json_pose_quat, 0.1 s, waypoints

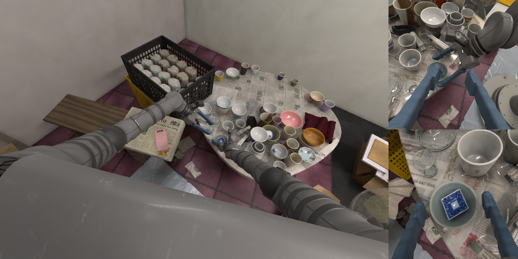R 588 -52 46, 61 22 -76, 34 -94 0, 103. L 546 39 247, 0 -74 -67, -100 0 0, 47. Camera 86 16 991, 50 12 -86, 23 -97 0
{"right": {"position": [0.588, -0.052, 0.046], "rotation": [0.060, -0.925, -0.162, -0.339], "gripper": 0.103}, "left": {"position": [0.546, 0.039, 0.247], "rotation": [0.287, 0.646, -0.646, 0.288], "gripper": 0.047}}

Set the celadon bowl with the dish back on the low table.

{"right": {"position": [0.584, -0.054, 0.053]}, "left": {"rotation": [0.288, 0.644, -0.648, 0.287], "gripper": 0.087}}
